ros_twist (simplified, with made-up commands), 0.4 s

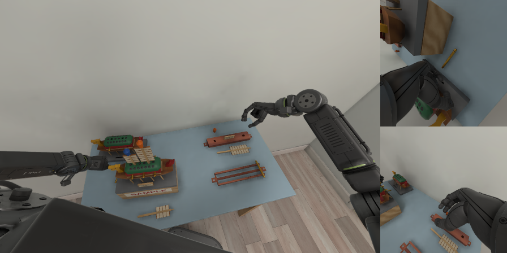R 550 -99 326, -32 38 -87, 77 64 0, 22, tips 13 22 104, 20 57 106, 5 57 105, -8 33 56, -18 33 50. L 323 518 84, 35 53 -77, -30 85 44, 16, tips 14 -19 90, 14 -59 91, 6 -37 62, -8 -34 56, -17 -33 50. Base. Head 15 52. Camera 126 20 789, 59 15 -79, 25 -97 0

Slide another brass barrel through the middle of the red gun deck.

right_twist: {linear: {x: 0.000, y: 0.000, z: 0.000}, angular: {x: 0.00, y: 0.00, z: 0.00}}
right_gripper: {position: 0.022}
right_thumb: {thumb_x: 0.000, thumb_y: 0.000, thumb_z: 0.000}
right_index: {index_x: 0.000, index_y: 0.000, index_z: 0.000}
right_middle: {middle_x: 0.000, middle_y: 0.000, middle_z: 0.000}
right_ring: {ring_x: 0.000, ring_y: 0.000, ring_z: 0.000}
right_little: {little_x: 0.000, little_y: 0.000, little_z: 0.000}
left_twist: {linear: {x: -0.011, y: -0.048, z: -0.017}, angular: {x: -0.13, y: 0.66, z: -0.10}}
left_gripper: {position: 0.012}
left_thumb: {thumb_x: -0.001, thumb_y: 0.006, thumb_z: 0.002}
left_index: {index_x: 0.000, index_y: 0.003, index_z: 0.000}
left_middle: {middle_x: 0.000, middle_y: 0.000, middle_z: 0.003}
left_ring: {ring_x: 0.000, ring_y: 0.000, ring_z: -0.005}
left_little: {little_x: -0.001, little_y: 0.000, little_z: 0.002}
cmd_vel: {linear: {x: 0.000, y: 0.000}, angular: {z: 0.000}}
head: {pan: 0.00, tilt: 0.00}
